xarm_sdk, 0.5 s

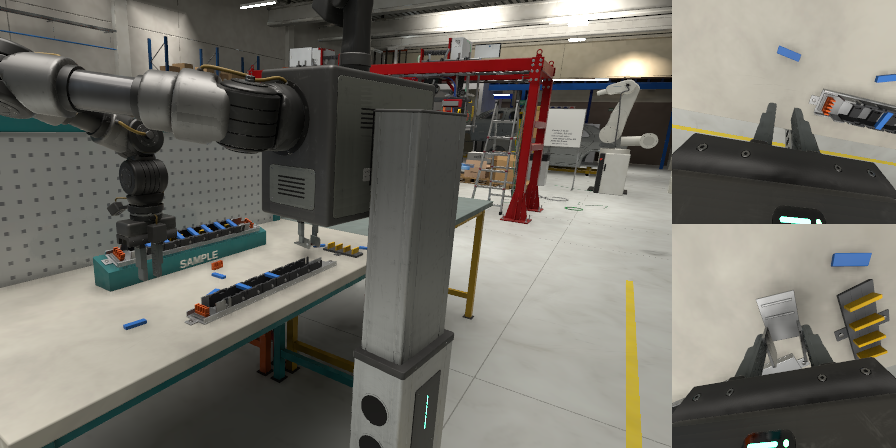R 511 -362 67, 0 0 -100, -15 -99 0, 49. L 353 300 145, 0 0 -100, 11 -99 0, 22. Base. Camera -505 712 476, 62 -75 -23, -76 -64 4
right.set_servo_cartesian([511.1, -361.9, 67.5, 179.7, 0.0, -8.4])
right.set_gripper_position(377)
left.set_servo_cartesian([352.9, 299.8, 145.4, -179.9, 0.1, 6.4])
left.set_gripper_position(173)
base.move(0.0, 0.0, 0.0)

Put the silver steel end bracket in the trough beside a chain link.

right.set_servo_cartesian([455.0, -326.9, 89.2, 179.7, -0.2, -47.9])
right.set_gripper_position(301)
left.set_servo_cartesian([352.5, 300.1, 145.5, -180.0, 0.1, 6.4])
